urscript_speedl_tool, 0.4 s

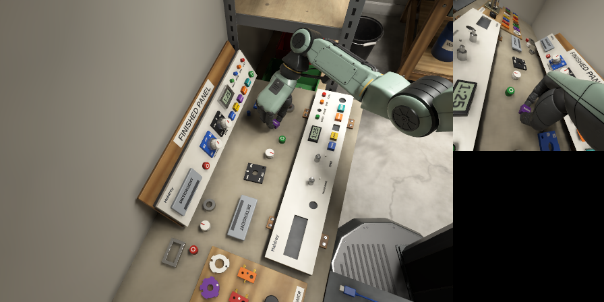R 80 769 562, 0 100 0, -79 0 -62, 5, tips 19 38 148, 22 72 150, 8 52 84, -13 48 74. Camera 1646, -9 85 51, 99 10 0

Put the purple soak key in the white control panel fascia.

speedl(in_tool([0.045, -0.038, -0.099, 0.00, -0.01, 0.32]), a=5)
rq_move(255)
set_thumb([0.000, 0.000, 0.000])
set_index([0.000, 0.000, 0.000])
set_middle([0.000, 0.001, -0.012])
set_ring([0.000, 0.003, -0.011])
